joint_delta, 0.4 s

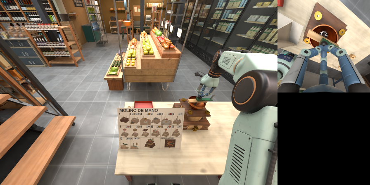R joints 23 28 65 4 77 65, 527 -222 288, 1 0 -100, 1 -100 0, 0, tips 0 -8 148, 7 4 148, -6 3 148. Torso joints 222. Base. Head 0 41. Camera 59 210 717, 75 0 -66, 0 -100 0

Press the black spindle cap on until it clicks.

R499507508500487500501t500508496i491495495m511495495 B500500500
